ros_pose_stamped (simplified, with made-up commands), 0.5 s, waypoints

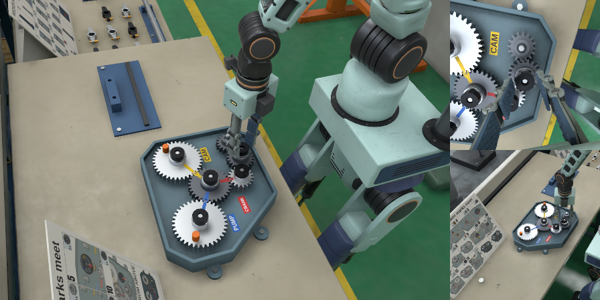R 298 -32 101, 0 -1 -100, -91 -42 0, 40. Base. Camera 605 551 828, -27 -60 -75, -94 34 7
pose: {position: {x: 0.2984, y: -0.0317, z: 0.1014}, orientation: {x: 0.842, y: -0.540, z: 0.001, w: 0.003}}
gripper: {position: 0.0403}
base: {forward: 0.0000, left: 0.0000, turn_left: 0.000}

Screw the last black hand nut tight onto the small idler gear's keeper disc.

pose: {position: {x: 0.2985, y: -0.0316, z: 0.1014}, orientation: {x: 0.842, y: -0.540, z: 0.002, w: 0.002}}
gripper: {position: 0.0182}
